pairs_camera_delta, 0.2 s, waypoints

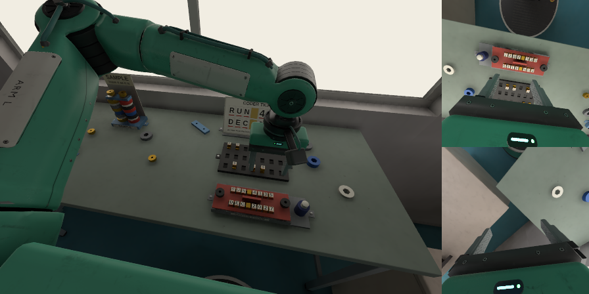R 602 87 373, 1 70 71, -70 -50 50, 110. L 118 51 436, 1 70 72, -98 -12 13, 70. Base. Camera 561, 0 -70 -72

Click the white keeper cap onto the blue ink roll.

done
